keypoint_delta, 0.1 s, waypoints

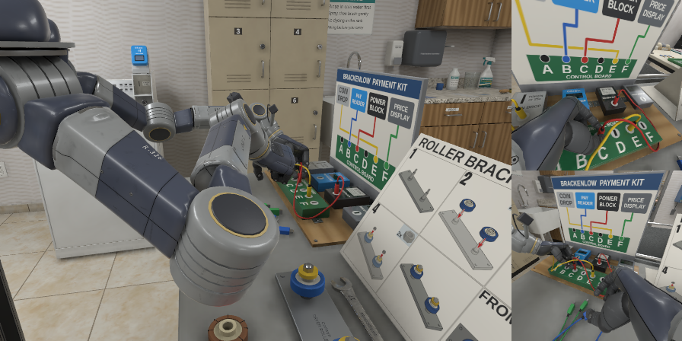R 33 287 741, -16 82 55, 96 0 28, 15, tips 15 26 124, 15 68 125, 7 44 74, -10 40 66, -21 39 60. L 131 354 920, 8 72 -69, -98 -8 -20, 1, tips 14 -35 125, 16 -57 126, 7 -45 65, -10 -42 57, -21 -41 52. Base. Camera 426, 0 35 94, 100 0 0

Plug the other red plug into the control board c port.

R501500501498500498498500498t500499500i500500500m500499499r500500500l500499500 L498504500508501502499500500t501488496i502513496m500500499r500499499l500500500 B500500500
